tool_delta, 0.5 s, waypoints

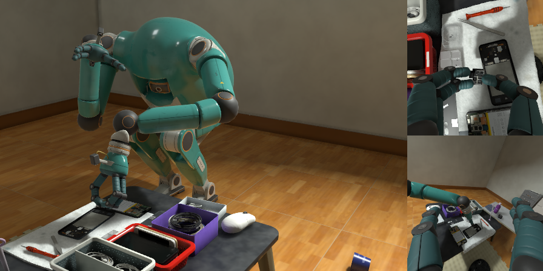R -321 200 1378, 32 12 -94, -88 -34 -34, 126, tips 0 -75 146, 12 74 147, -12 74 147. L -264 540 1061, -24 87 -43, -76 11 64, 15, tips 0 20 130, 12 -16 130, -12 -9 131. Camera 610, 0 30 95, 100 -1 0

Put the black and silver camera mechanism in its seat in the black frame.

L525523522492491563485t500496498i500503499m500503499
